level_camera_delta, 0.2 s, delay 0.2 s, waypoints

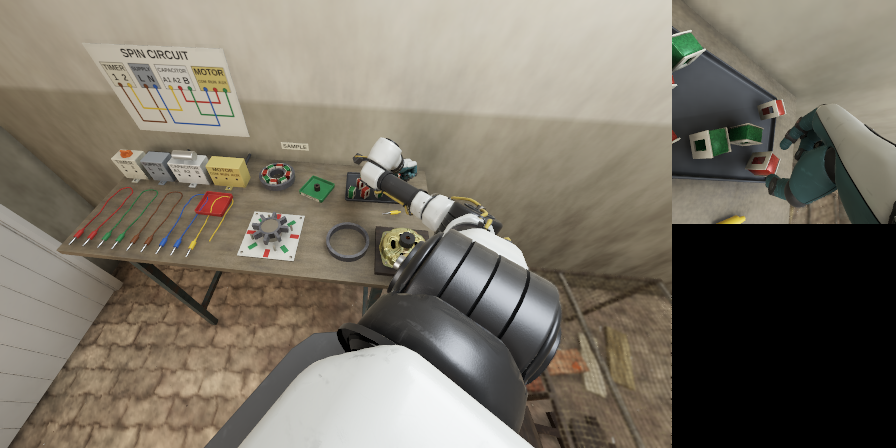R 229 622 648, 31 94 -16, 46 0 89, 20, tips 15 22 124, 15 72 125, 6 44 74, -9 40 66, -21 39 59. Base. Head -49 52. Camera 685, 0 79 61, 100 0 0

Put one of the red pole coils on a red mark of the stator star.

R500498499501500500500t500501499i500500500m500500500r500500501l500500500 B500500500
